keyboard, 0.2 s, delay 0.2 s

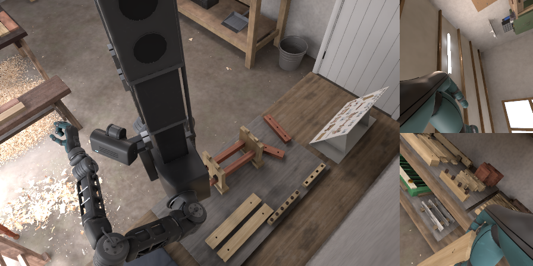R -41 1901 845, 1 100 0, 90 -1 -44, 34, tips 15 14 124, 15 81 125, 6 45 62, -10 43 55. L -643 973 699, -93 0 36, -32 47 -82, 22, tips 16 -21 124, 15 -72 125, 7 -43 74, -10 -40 66. Base. Camera 2323, -5 83 56, 100 6 0

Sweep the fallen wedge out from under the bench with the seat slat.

R> x15
